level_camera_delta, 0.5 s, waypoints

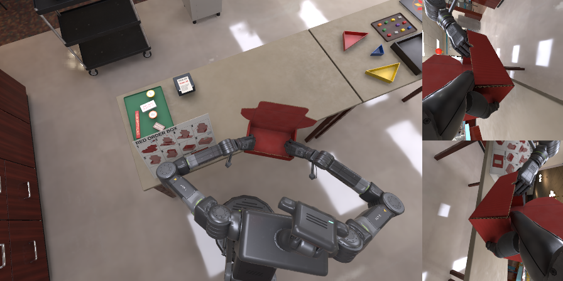R 409 1178 395, 11 80 59, -98 0 18, 5, tips 15 37 124, 21 56 125, 4 57 124, -12 58 121, -27 58 109. L 163 1178 433, 10 79 61, -99 1 16, 5, tips 13 -35 124, 21 -55 125, 4 -56 124, -12 -57 121, -27 -57 109. Base. Camera 1309, -3 94 35, 100 3 0

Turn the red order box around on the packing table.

R499500500500500500495t501514495i500494498m500496499r500500500l500501500 L500500500500500500495t501488496i500506498m500502499r500501500l500500500 B433590440
